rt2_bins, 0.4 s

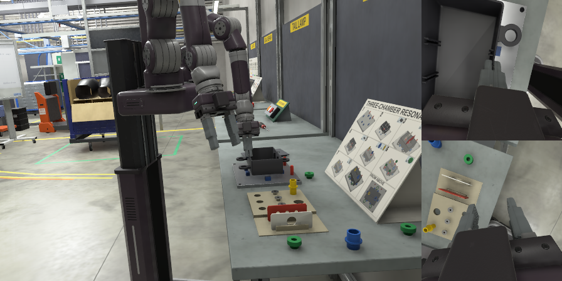R 294 -453 230, 27 -31 -91, -74 -67 1, 50. L 298 -10 81, 10 -42 -90, -98 -21 -1, 2. Base. Camera 443 -1249 410, -22 95 -21, 98 21 -7

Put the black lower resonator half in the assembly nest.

0 128 128 128 128 128 128 119 128 128 122 129 128 128 255 128 128 128
